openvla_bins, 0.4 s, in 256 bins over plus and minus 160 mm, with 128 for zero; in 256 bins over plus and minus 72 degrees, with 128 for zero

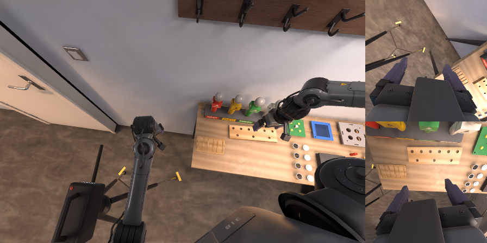R 397 26 735, 0 36 93, 99 -10 3, 94. L -149 70 751, -6 26 96, 85 -49 19, 94. Base. Camera 967, 0 -36 -93

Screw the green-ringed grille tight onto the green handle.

127 138 124 128 127 125 255 128 128 128 128 128 128 255 128 128 128
